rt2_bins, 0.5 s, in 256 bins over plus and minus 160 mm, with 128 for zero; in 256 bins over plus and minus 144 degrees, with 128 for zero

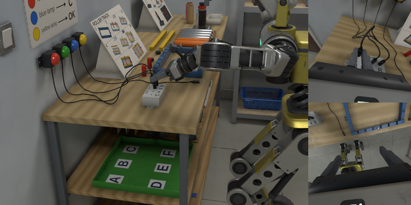R 343 -213 1196, 0 0 -100, 0 -100 0, 110. L 508 158 963, 89 0 -46, -1 -100 -1, 12. Base. Camera 179 1540 1521, 21 -88 -42, -97 -22 -2

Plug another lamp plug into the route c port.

0 128 128 128 128 128 128 0 130 128 128 128 126 128 255 128 128 128
